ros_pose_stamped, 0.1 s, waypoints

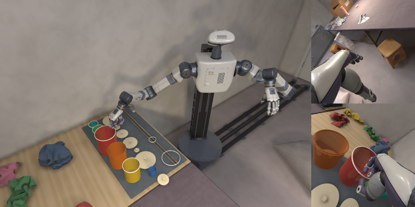R 399 -742 187, 8 -3 -100, 59 -80 7, 6, tips 17 32 106, 18 62 108, 7 43 74, -10 40 66, -21 39 60. L 441 250 342, 0 0 -100, -100 0 0, 96, tips 15 12 123, 21 -106 124, 4 -106 125, -13 -107 122, -28 -104 102. Base. Camera 1499 -494 1253, -78 2 -62, 4 100 -2
right_pose: {position: {x: 0.3988, y: -0.7421, z: 0.1874}, orientation: {x: 0.949, y: 0.313, z: 0.032, w: 0.026}}
right_gripper: {position: 0.0060}
right_thumb: {thumb_x: 0.0174, thumb_y: 0.0317, thumb_z: 0.1060}
right_index: {index_x: 0.0178, index_y: 0.0621, index_z: 0.1078}
right_middle: {middle_x: 0.0065, middle_y: 0.0433, middle_z: 0.0743}
right_ring: {ring_x: -0.0100, ring_y: 0.0401, ring_z: 0.0659}
right_little: {little_x: -0.0211, little_y: 0.0392, little_z: 0.0597}
left_pose: {position: {x: 0.4407, y: 0.2503, z: 0.3418}, orientation: {x: -0.707, y: 0.707, z: 0.000, w: 0.000}}
left_gripper: {position: 0.0960}
left_thumb: {thumb_x: 0.0150, thumb_y: 0.0120, thumb_z: 0.1231}
left_index: {index_x: 0.0211, index_y: -0.1057, index_z: 0.1242}
left_middle: {middle_x: 0.0040, middle_y: -0.1062, middle_z: 0.1253}
left_ring: {ring_x: -0.0126, ring_y: -0.1069, ring_z: 0.1215}
left_little: {little_x: -0.0282, little_y: -0.1044, little_z: 0.1022}
base: {forward: 0.0000, left: 0.0000, turn_left: 0.000}

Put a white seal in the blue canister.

right_pose: {position: {x: 0.3865, y: -0.6674, z: 0.1655}, orientation: {x: 0.918, y: 0.393, z: 0.054, w: 0.014}}
right_gripper: {position: 0.0057}
right_thumb: {thumb_x: 0.0174, thumb_y: 0.0315, thumb_z: 0.1060}
right_index: {index_x: 0.0180, index_y: 0.0616, index_z: 0.1076}
right_middle: {middle_x: 0.0065, middle_y: 0.0434, middle_z: 0.0745}
right_ring: {ring_x: -0.0101, ring_y: 0.0402, ring_z: 0.0657}
right_little: {little_x: -0.0208, little_y: 0.0390, little_z: 0.0590}
left_pose: {position: {x: 0.4404, y: 0.2499, z: 0.3422}, orientation: {x: -0.707, y: 0.707, z: 0.000, w: 0.000}}
base: {forward: -0.0001, left: 0.0000, turn_left: 0.000}
